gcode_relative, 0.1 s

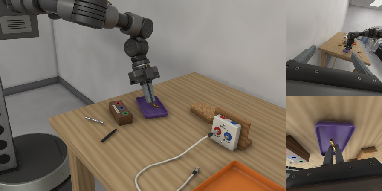R 462 -641 36, 6 -51 -86, 99 12 0, 8. L 447 23 318, 42 -90 -7, -91 -42 -3, 110. Camera -10 -1475 529, 42 79 -45, 89 -45 3

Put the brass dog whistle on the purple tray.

T1 G91 G1 X-0.3 Y0.1 Z-3.2 A0.0 B0.0 C0.0 S0.8
